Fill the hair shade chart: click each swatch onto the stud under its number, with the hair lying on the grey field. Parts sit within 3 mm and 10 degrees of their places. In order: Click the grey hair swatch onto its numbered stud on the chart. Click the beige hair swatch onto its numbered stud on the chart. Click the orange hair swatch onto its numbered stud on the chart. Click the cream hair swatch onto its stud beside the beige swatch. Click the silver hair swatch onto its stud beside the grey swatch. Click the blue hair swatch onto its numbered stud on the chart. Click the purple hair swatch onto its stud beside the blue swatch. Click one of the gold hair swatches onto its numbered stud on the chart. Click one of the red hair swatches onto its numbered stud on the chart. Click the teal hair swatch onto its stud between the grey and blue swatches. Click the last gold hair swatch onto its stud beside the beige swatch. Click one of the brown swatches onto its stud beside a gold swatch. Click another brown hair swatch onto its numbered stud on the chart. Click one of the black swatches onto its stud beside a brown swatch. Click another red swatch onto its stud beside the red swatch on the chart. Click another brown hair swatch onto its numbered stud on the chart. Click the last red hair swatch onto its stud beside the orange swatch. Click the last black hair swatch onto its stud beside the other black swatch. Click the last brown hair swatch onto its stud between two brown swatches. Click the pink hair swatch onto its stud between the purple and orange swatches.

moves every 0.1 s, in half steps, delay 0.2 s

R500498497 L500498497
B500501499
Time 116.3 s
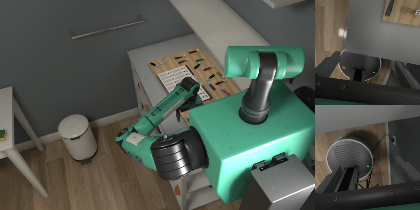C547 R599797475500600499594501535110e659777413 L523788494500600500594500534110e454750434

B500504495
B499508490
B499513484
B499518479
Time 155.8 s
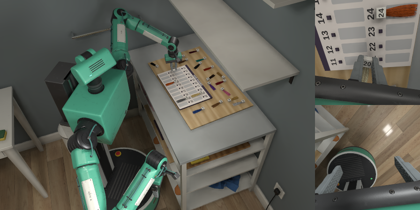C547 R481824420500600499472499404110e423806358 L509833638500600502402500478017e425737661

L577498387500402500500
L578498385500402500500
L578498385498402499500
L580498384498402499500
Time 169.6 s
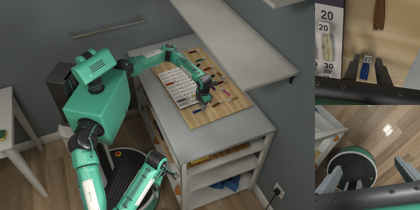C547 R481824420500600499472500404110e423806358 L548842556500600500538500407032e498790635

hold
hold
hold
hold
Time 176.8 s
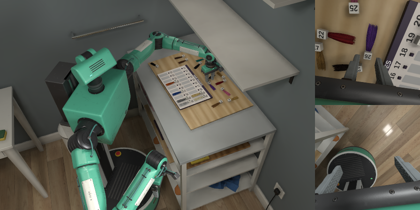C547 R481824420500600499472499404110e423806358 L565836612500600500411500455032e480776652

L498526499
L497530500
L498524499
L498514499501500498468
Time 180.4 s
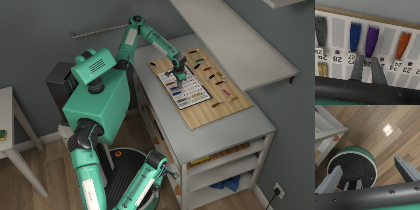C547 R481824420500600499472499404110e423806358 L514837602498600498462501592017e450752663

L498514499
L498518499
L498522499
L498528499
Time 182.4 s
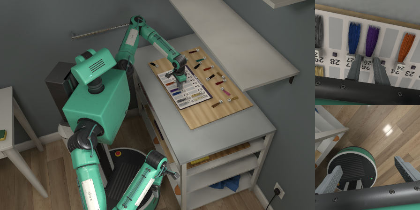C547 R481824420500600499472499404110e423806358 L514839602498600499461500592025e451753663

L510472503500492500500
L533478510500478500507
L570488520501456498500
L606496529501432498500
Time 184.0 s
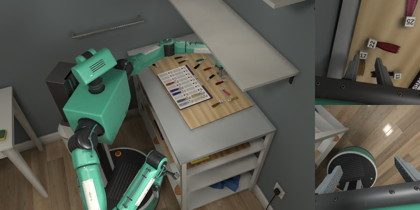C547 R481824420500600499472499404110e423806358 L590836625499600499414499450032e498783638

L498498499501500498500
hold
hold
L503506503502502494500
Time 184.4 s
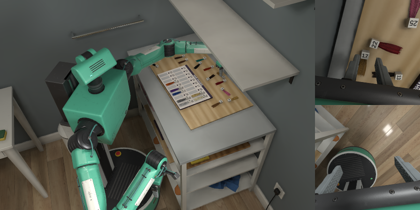C547 R481824420500600499472499404110e423806358 L590836625500600500414500449032e498783638

L507516504503502487500
L506524502502502488500
L502526501502502494500
L500522500
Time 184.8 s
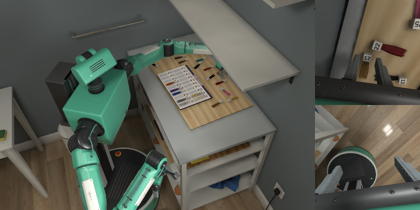C547 R481824420500600499472499404110e423806358 L591839625505600502414505450032e496783639

L498514499501500498468
hold
hold
hold
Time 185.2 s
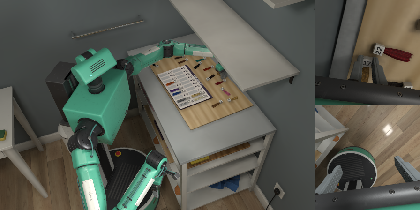C547 R481824420500600499472499404110e423806358 L592844625507600503413507451018e496785639

hold
L498496499
L498490499
L498476499
L496460499
L490454497500494500500
L480456493500486500500
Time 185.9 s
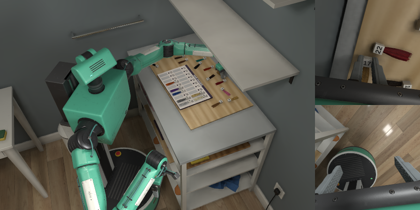C547 R481824420500600499472499404110e423806358 L592842625507600503413507451017e496784640

L453468481499464502500
L425480468497438503500
L399490459496416505500
L381496452495404506500e441470545
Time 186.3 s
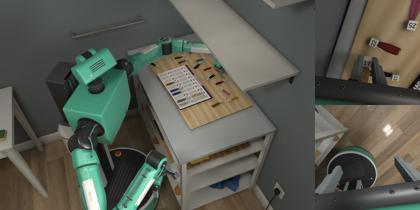C547 R481824420500600499472499404110e423806358 L587834623506600503421507439017e492781643

L375500450495398506500
L375502447495398506500
L385506450493406505500
L404510458495422503500
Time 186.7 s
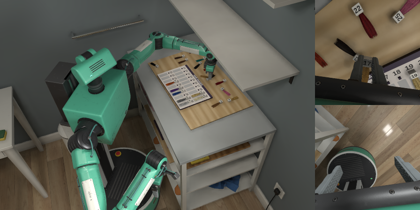C547 R481824420500600499472499404110e423806358 L560833612501600504486504401017e475773655

L435512471496446502500
L465510483497470500500
L485506493497488500500
hold
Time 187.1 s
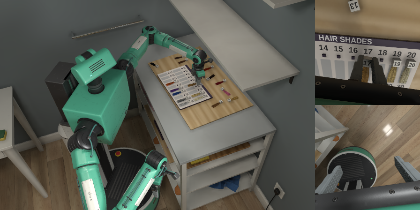C547 R481824420500600499472499404110e423806358 L544835605498600501533501406017e469769658

hold
hold
L500504500
L500512500
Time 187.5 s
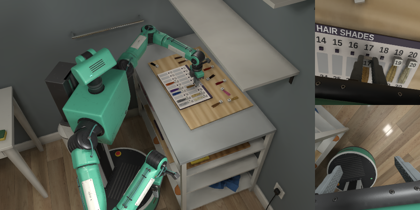C547 R481824420500600499472499404110e423806358 L542836604498600499538500407017e468768658

L500516500
L499514502
L497516500
L497518500
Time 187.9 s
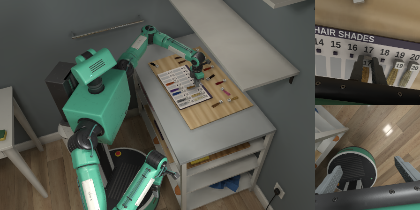C547 R481824420500600499472499404110e423806358 L542839604498600499538500407017e468769658

L498522499
L498526499
L498528499
hold
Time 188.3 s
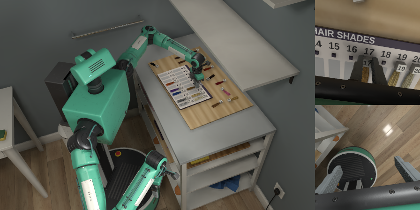C547 R481824420501600500472500404110e423806358 L542841604499600500538500408017e469769658

L497516500
L497506500
L497498500
L497492500
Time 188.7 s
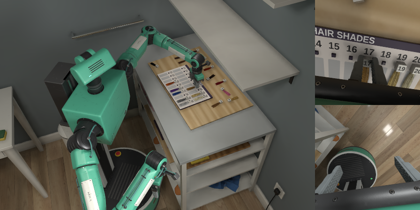C547 R481824420500600499472500404110e423806358 L542841604498600500538501408017e469769658

hold
L498490499
hold
hold
L498490499499502502510
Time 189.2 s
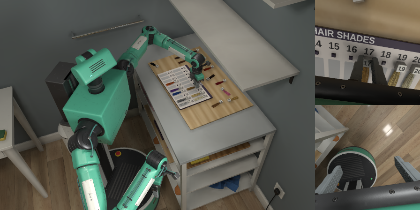C547 R481824420500600499472499404110e423806358 L542841604498600500538501408017e469769658

L498492499499502502508
hold
hold
L496492499
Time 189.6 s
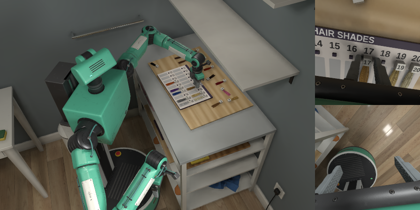C547 R481824420500600499472499404110e423806358 L542840605498600500537501407025e469769658

L496480499
L500472500
L509470502
L529476506500500500507
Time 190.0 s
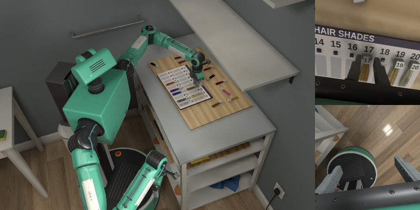C547 R481824420500600499472499404110e423806358 L542836604498600500537501407025e468768658

L558488512
L587496521500500497500
L610500528500498497500e568544460
L622498529
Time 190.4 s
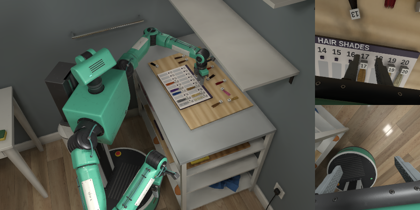C547 R481824420500600499472499404110e423806358 L552834607498600499537500407032e472771656

L629498530
L619502527
L601506523
L570508517501500496500
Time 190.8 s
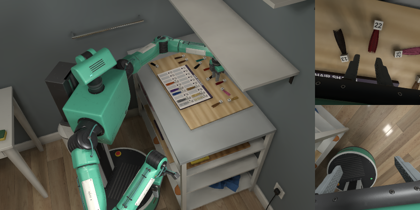C547 R481824420500600499472499404110e423806358 L581834614498600499538500408032e493783642

L538506511
L515504504
L504500501
hold
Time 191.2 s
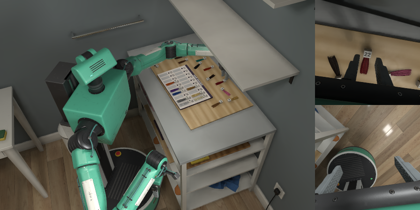C547 R481824420500600499472499404110e423806358 L592836617499600499538499408032e500785636

hold
hold
L497506500
L499518502501498498500
L499526502
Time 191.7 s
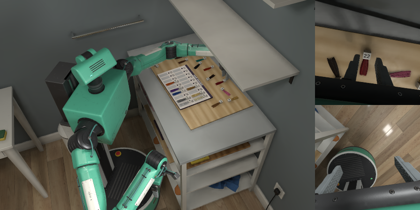C547 R481824420500600499472499404110e423806358 L592836617500600499538499408032e500785635

L497530500
L497524497
L497514497500500500468
hold
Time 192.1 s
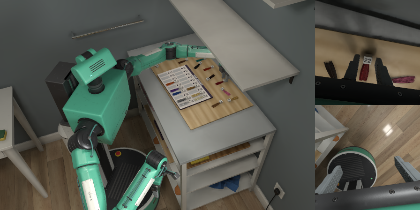C547 R481824420500600499472499404110e423806358 L592842617500600500539500408032e500787635

hold
hold
hold
L497494500
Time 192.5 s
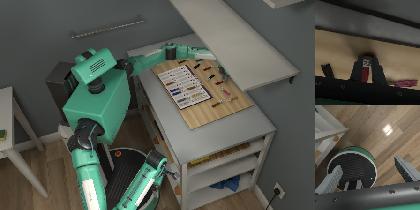C547 R481824420500600499472499404110e423806358 L592844617500600500539500408017e500788635

L497490500
L498476499
L497462500
L489454501e502480507
L477456502
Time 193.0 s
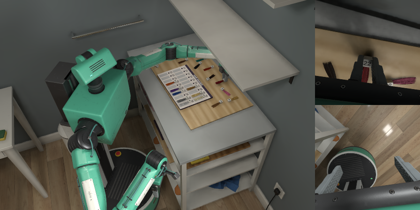C547 R481824420500600499472499404110e423806358 L592841617500600500539500408017e500787635

L446468512
L414482519
L380490524
L356496528500502503500
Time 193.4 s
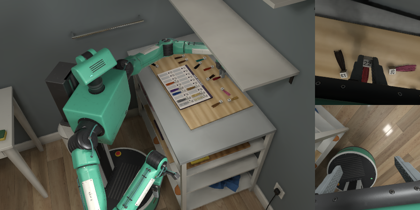C547 R481824420500600499472499404110e423806358 L584833619500600500539500408017e495783640

L348496531
L344498530
L345498529
L345498529e377386525
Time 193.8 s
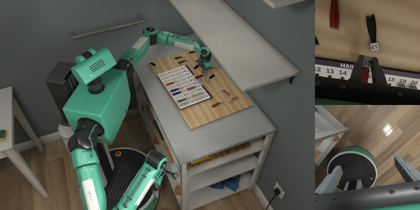C547 R481824420500600499472499404110e423806358 L550833625500600501538501408017e464764660

L346498530e380398509
L351502531497500503500
L366508528
L394510520
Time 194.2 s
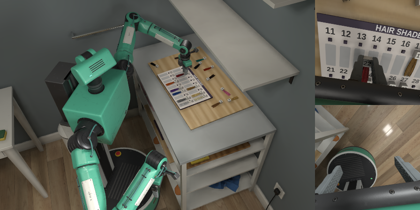C547 R481824420500600499472499404110e423806358 L521833631499600500538500408017e444746663

L433510511
L464510506
L486506504
hold
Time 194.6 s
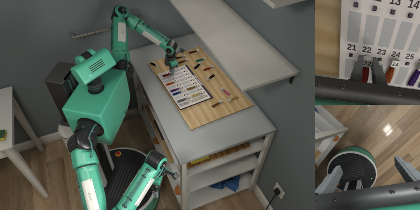C547 R481824420500600499472499404110e423806358 L502836634498600499538500408017e427732659

hold
hold
L497504497
L497512495
L498514496
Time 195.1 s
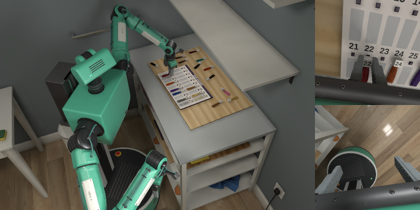C547 R481824420500600499472499404110e423806358 L501836635498600499538500408017e427731659

L498514499500498500500
L498516499
L498518499
L498520499
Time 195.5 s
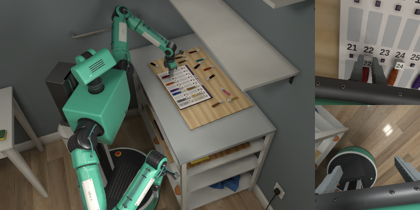C547 R481824420500600499472499404110e423806358 L501839634498600499539500408017e428732660

L498526499
L498528499
L498526499
L498516499
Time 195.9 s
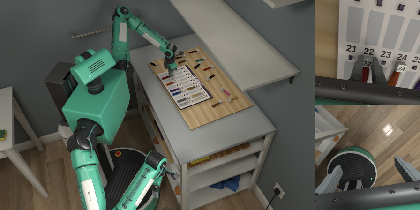C547 R481824420500600500472500404110e423806358 L501841634498600499539500408017e430733660

L498506499e497508503
L498498499
L498492499
hold
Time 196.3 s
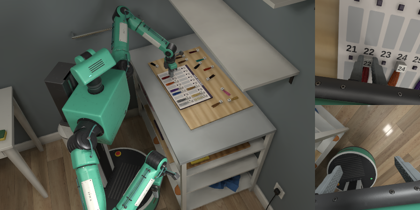C547 R481824420500600499472499404110e423806358 L501841634498600499539500408017e429734660

hold
L498492499501500498510
L498492499500500500508
hold
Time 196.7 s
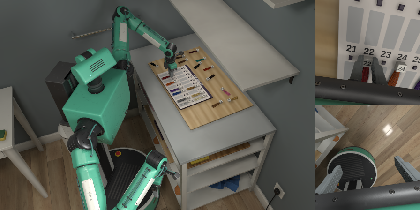C547 R481824420500600499472499404110e423806358 L501841634498600499539500408017e429733660

hold
L497492500
L497480500
L502472501
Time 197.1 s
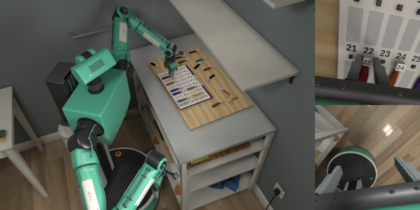C547 R481824420500600499472499404110e423806358 L501840634498600499539500408025e429733660

L509470505
L529478519501502498507
L559488539
L589496562500504500500
